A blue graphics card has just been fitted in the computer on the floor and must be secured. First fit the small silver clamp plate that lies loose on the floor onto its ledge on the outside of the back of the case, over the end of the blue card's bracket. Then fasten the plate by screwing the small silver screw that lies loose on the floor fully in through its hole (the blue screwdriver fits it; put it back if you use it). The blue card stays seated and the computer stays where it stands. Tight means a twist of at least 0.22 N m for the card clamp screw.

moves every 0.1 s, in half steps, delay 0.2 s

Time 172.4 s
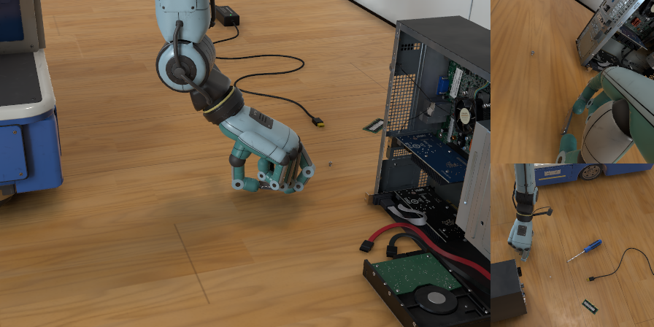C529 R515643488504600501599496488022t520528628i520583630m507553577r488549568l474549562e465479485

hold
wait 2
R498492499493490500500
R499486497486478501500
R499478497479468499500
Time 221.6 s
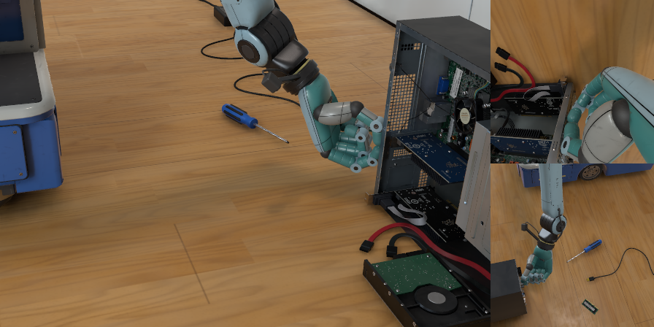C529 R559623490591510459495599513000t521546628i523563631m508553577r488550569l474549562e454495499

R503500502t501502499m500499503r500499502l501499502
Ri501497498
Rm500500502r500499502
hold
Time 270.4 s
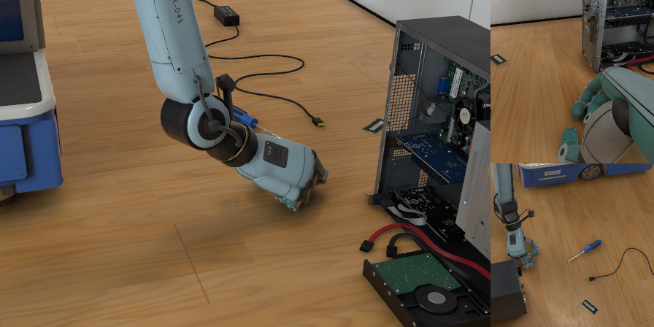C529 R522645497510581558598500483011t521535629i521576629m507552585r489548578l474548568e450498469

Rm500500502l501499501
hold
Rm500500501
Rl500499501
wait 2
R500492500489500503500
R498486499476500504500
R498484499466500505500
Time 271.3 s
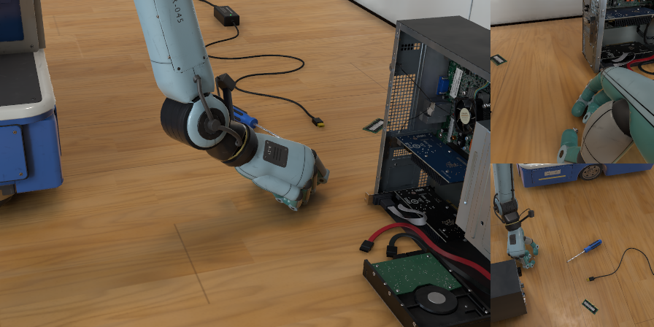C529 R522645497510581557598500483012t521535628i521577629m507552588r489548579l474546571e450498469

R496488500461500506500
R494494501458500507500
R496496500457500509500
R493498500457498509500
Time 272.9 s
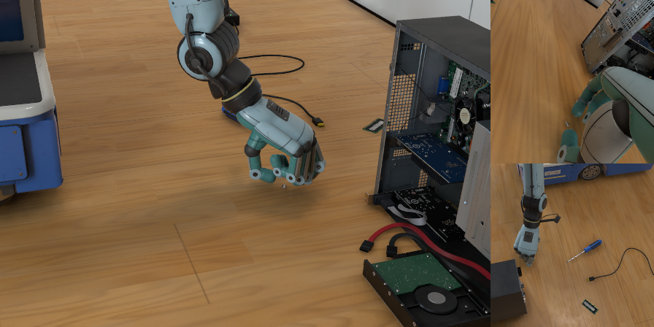C529 R520643494500600500599500483012t521535628i521577629m507552588r489548579l474546571e452484489

R498498499508510495500
R499496497517518492500e473510490
R498496496525526487500
R500498496528530485500
R499502497528532485500
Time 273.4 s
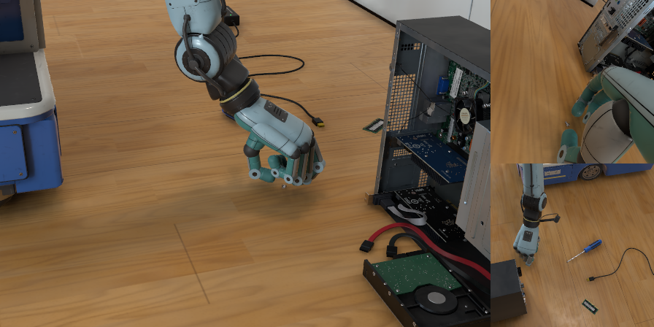C529 R520643494503600507597499476012t521535628i521577629m507552588r489548579l474546571e449485488

R499504497528534485500e477522491
R497504498530534486500e490518494
R497504498531534484500e491518495
R497506498531534484500
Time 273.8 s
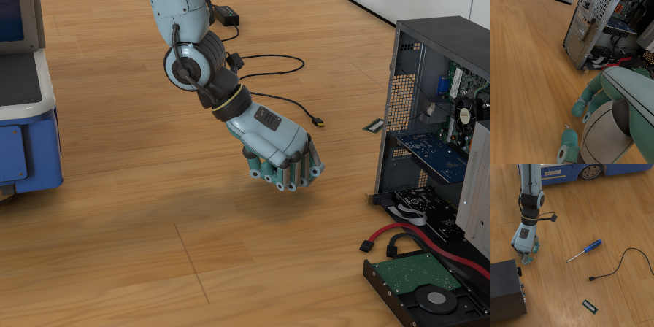C529 R521643494513597520591496459012t521535628i521577629m507552588r489548579l474546571e445488487

R497504498529532483500e489522498
R499504497528532485500e496522500
R497506498528532485500e494522501
R498508499525528487500
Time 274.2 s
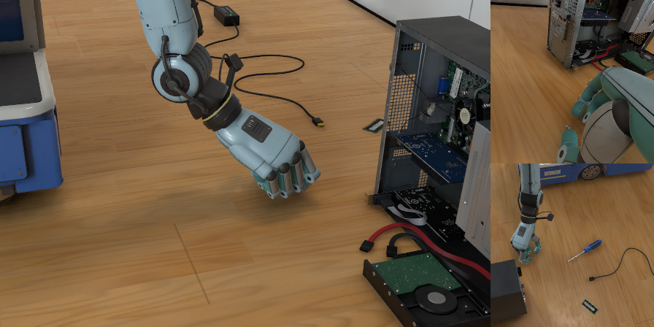C529 R521643495524592531583497445012t521535628i521577629m507552588r489548579l474546571e444490486

R498510499522524488500
R498510499514516492500
hold
hold
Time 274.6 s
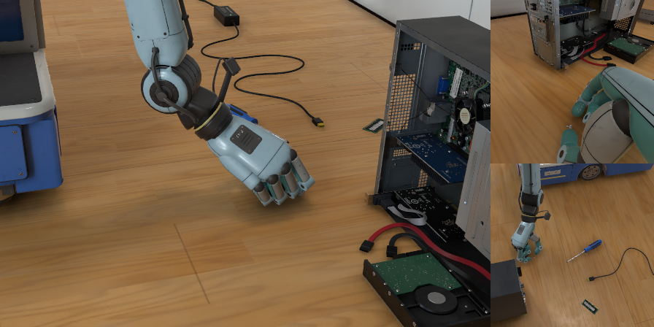C529 R521645495536585539573500432012t521535628i521577629m507552588r489548578l474546571e443495486

hold
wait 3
R499502502
R499504502
hold
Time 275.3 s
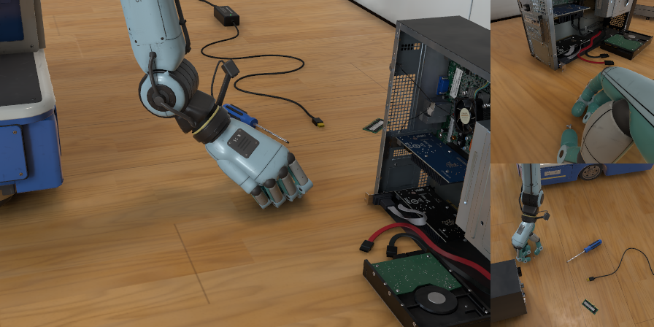C529 R521645495537584539572500431012t521535628i521577629m507552588r489548579l474546571e442496487

R500504500
R500504500
R500506500
hold
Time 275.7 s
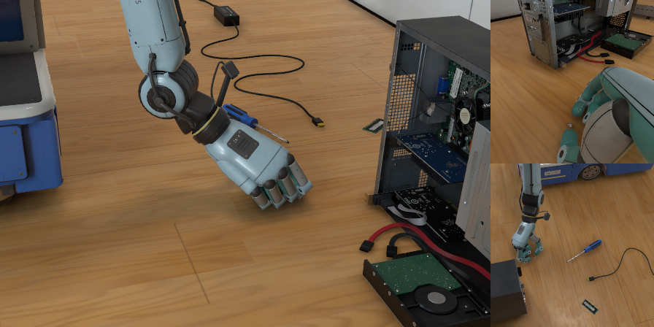C529 R521646495537584539572500431012t521535628i521577629m507552588r489548579l474546571e442496487

R500500500
Ri500500501
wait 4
R499500502
R497498501
hold
hold
R500500500
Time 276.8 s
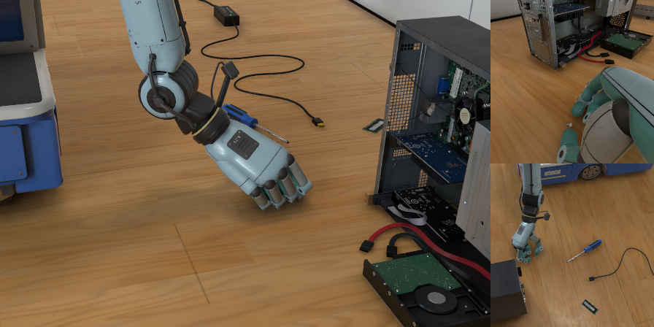C529 R521646495537584539572500431012t521534628i521577630m507552588r489548579l474546571e442496487

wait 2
Rt500503500i501496500
Rt500505500i501495500
Ri501495500
Ri500495500
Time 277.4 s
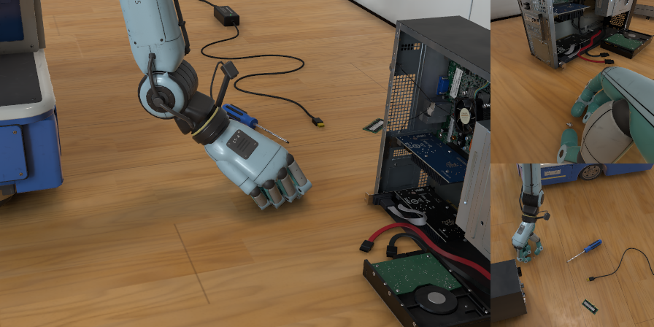C529 R520646495537584539572500431008t521537628i522574630m507552588r489548579l474546571e442496487

Ri500495500
Rt500501500i500495500
Rt500502500i501494499
Rt500504500i501494499
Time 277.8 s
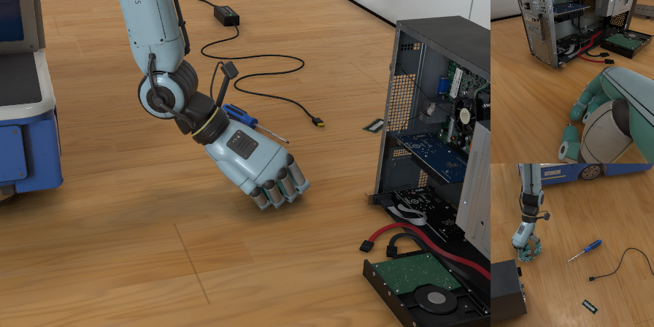C529 R521646495537584539572500431003t521540628i522568630m507552588r489548579l474546571e442496487

Rt500504500i501495500
Rt500504500i500497500
Rt500504500
Rt500500499
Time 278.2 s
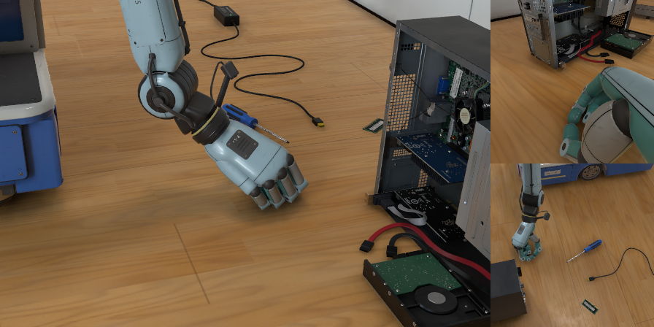C529 R521646495537584539572500431000t521544628i523562630m507552588r489548579l474546571e442496487

Rt500502498i500497498m500500498r500500499l500501499
Rt500503498i501495498m500500496r500500496l501501497
hold
Ri501496498m500500496r500500496l501501497
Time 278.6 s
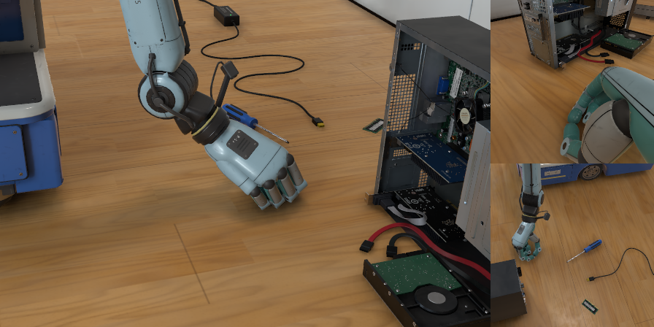C529 R520646495537584539572500431000t521543628i522562630m508552586r489548577l475547570e442496487

Rt500504498m500500496r500500497l500500497
Rm500500496r500500497l500500497
Rm500500496r500500497l500501497
hold
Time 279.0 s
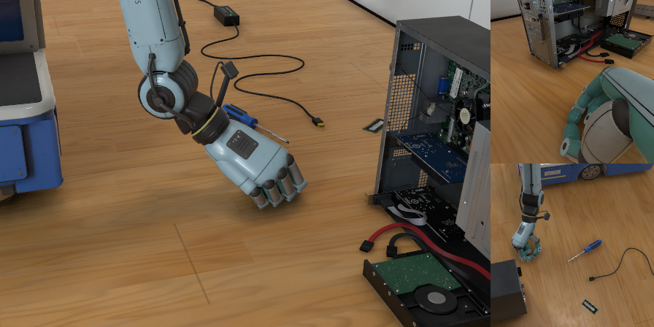C529 R521646495537584539572500431000t521543628i523562630m508552581r489548573l475547566e442496487

Rm500501497r499501498l500501498
R500498500
R500494500
R500490500m500500499r500502498l500501499
R500488500
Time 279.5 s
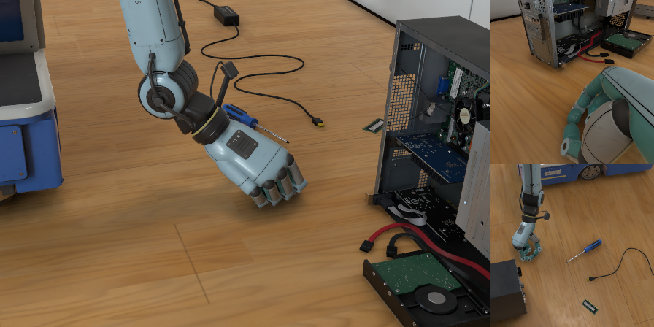C529 R520646495537584539572500431000t521543628i523562630m508553577r488548570l474549563e442496487

R500488500
hold
hold
hold
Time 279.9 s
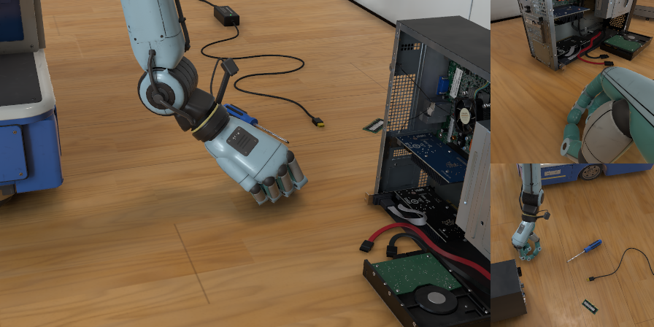C529 R520644495537584539572500431000t520543628i523562630m508553577r488550568l474550562e443494487

hold
R503498499492494502500
R503498499482488503500
R503496502475484506500
R503496502470482507500
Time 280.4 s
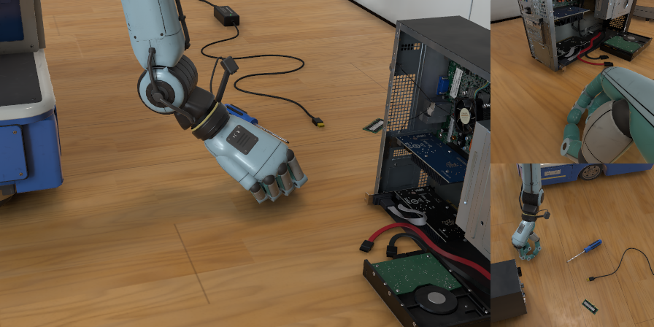C529 R520644495537584539573500431000t520543628i523562630m508553577r488550568l474550562e443494487

R503496502470482507500
R502498501470482507500
R502498501470482507500
R503498502470482507500
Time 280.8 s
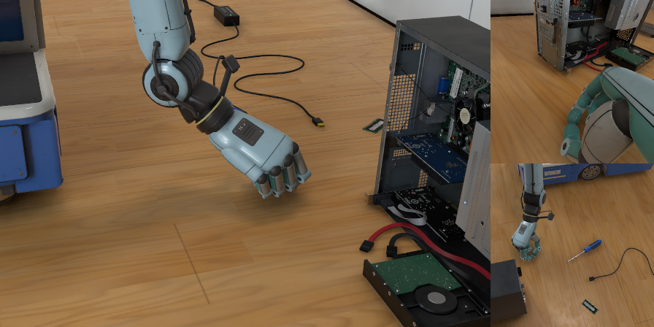C529 R521643495531591528579492440000t520543628i523562630m508553577r488550568l474550562e446491489

R505496503469482509500
R501498503469482509500
R503498502469482509500
R502498501470482507500
